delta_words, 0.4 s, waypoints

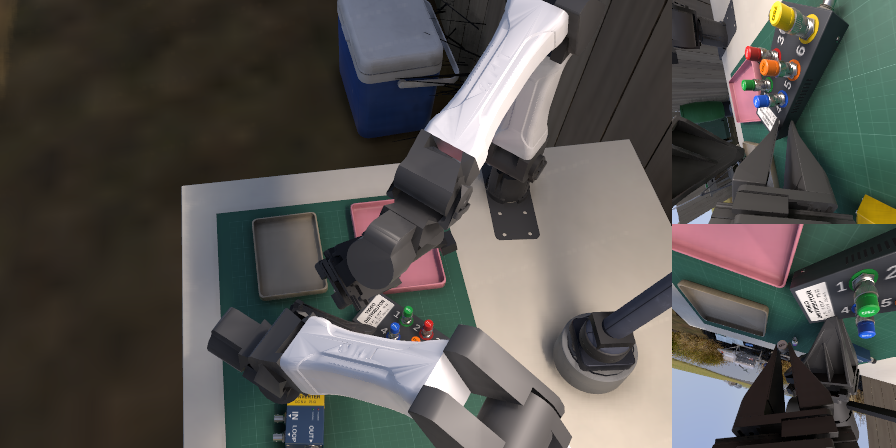R 14 817 455, -58 81 -4, 50 32 -81, 13. L 41 865 406, 36 63 69, -29 77 -56, 15. Camera 1719, 0 83 56, 100 0 0

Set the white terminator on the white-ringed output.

R right 60 up 20 near 30 tipaway 22 ccw 33 tipright 3 close 10 L right 1 up 1 near 1 tipaway 0 close 1
